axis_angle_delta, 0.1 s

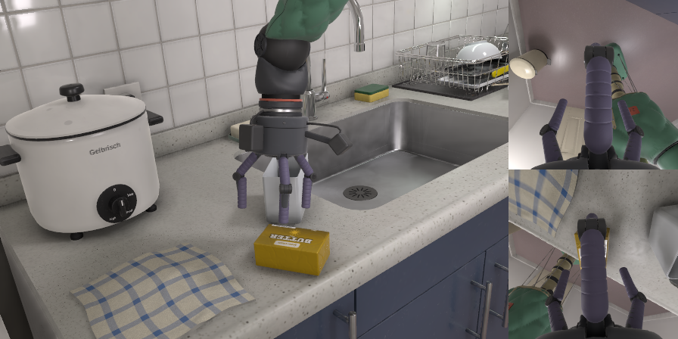R 434 -610 921, 7 25 -97, 27 -94 -22, 102. L 495 -9 1101, 0 0 -100, 0 -100 0, 102. Camera 342 41 1272, 17 -91 -39, -99 -15 -9

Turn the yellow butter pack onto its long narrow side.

right position: 0.0 0.9 -2.2; rotation: 0.45 0.90 0.00 0.3
left position: 0.0 0.0 0.0; rotation: -0.70 -0.71 0.04 0.1
